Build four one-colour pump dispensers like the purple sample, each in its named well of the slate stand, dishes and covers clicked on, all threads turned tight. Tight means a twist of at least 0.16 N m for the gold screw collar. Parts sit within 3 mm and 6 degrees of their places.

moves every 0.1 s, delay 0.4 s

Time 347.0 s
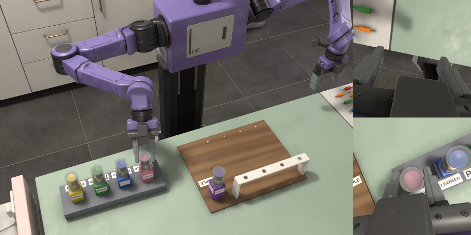C547 R473749432505580441400500491038e402713514 L637752527500600500409500458094e647691610

hold
hold
hold
hold
R500502500
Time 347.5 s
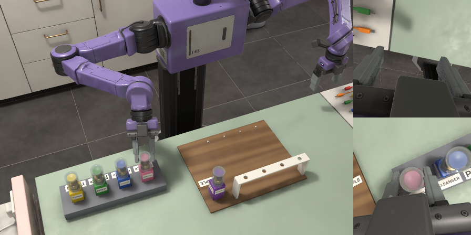C547 R473748432506581442400500491038e402713514 L637753527500600500409500458094e647691610

R500504500
hold
R500503500500500500513
hold
hold
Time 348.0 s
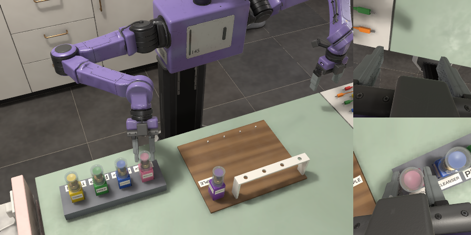C547 R473748432506581441400500491038e402713514 L637752527500600500409500458094e647691610

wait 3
R500488504
R502476507
R512462510
R525454512
R537451511
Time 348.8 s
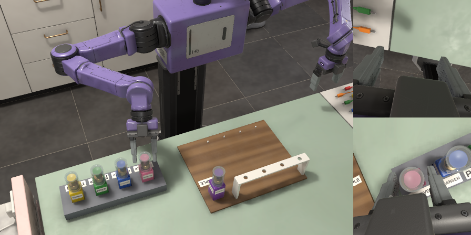C547 R473749432505581441400500491051e402713514 L637752527500600500409500458094e647691610

R542452510500500500540
R538459507500500500540
R530468506500500500532
R519480504
hold
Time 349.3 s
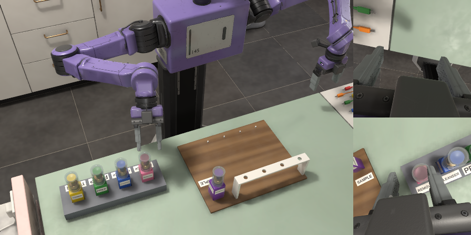C547 R478736436506581441400500491051e405711509 L637752527500600500409500458094e647691610

hold
R501499500
hold
hold
hold
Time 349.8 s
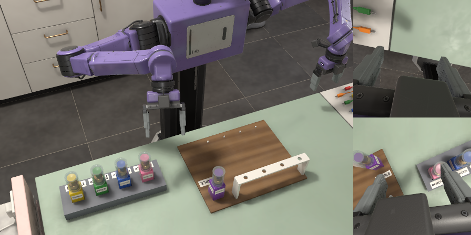C547 R490724438506581441400500491094e412705501 L637753527500600500409500458094e647691610

hold
hold
hold
hold
hold
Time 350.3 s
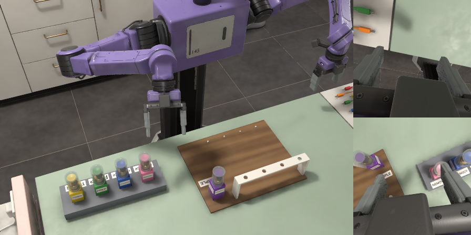C547 R490724438506581441400500491094e412704500 L637752527500600500409500458094e647691610

hold
hold
hold
hold
hold
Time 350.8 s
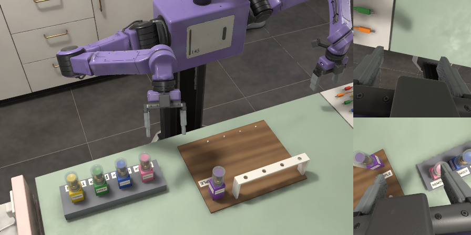C547 R490724438506581441400500491094e412704500 L637752527500600500409500458094e647691610

done
